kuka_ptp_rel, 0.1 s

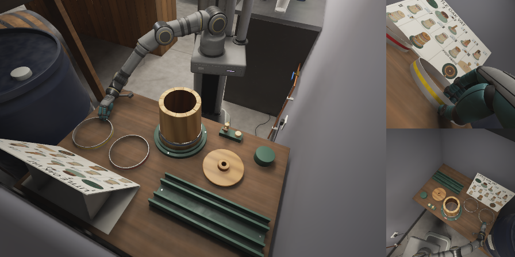R joints 63 87 5 47 -76 -47 44, 505 -471 795, 59 -12 -80, 78 -17 60, 4, tips 13 32 104, 20 49 106, 6 49 105. Torso joints 575. Base. Camera 1113 24 1557, -62 -7 -78, -13 99 2

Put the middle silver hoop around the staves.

PTP_REL {A1 0.05, A2 -1.20, A3 0.03, A4 1.25, A5 0.08, A6 0.04, A7 -0.09}
GRIP(0.0)
SET_thumb({thumb_x 0.5, thumb_y 3.9, thumb_z -2.2})
SET_index({index_x -0.5, index_y -1.5, index_z -1.1})
SET_middle({middle_x 0.0, middle_y -2.0, middle_z -1.0})
